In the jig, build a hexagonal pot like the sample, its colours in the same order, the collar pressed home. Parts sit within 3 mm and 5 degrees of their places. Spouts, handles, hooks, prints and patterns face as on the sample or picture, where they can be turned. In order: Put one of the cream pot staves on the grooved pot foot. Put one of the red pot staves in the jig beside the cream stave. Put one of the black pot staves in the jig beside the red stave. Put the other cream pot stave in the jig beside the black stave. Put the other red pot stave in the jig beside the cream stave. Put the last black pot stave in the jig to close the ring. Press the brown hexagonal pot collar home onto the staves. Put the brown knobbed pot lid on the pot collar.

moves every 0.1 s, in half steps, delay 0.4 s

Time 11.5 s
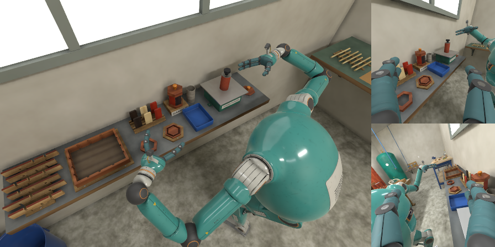C551 R581655457421507439443529577126t500425646i512574647m488574647e692685480 L477670364532507595595504468126t500575645i512426647m488426647e502722287

hold
B500501500
B501503500
B502506500
B502510500
B503513500
B503516500
B504519500
B505521500
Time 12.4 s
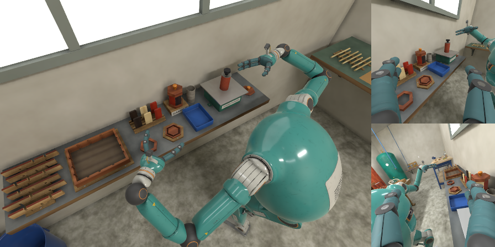C551 R579655455421507439443529577126t500425646i512574647m488574647e690685478 L475670362532507594595504468126t500575645i512426647m488426647e500722285

B506524499
B506526499
B506528500
B507531500
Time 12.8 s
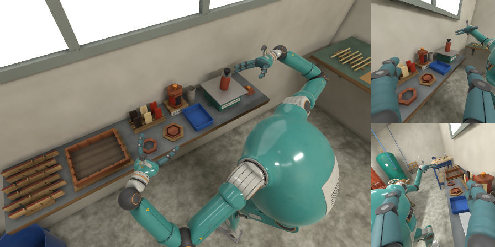C551 R574655451421507439443529577126t500425646i512574647m488574647e683685473 L470670358532507594595504468126t500575645i512426647m488426647e494722280

B508533500
B508534500
B508535500
B508536499
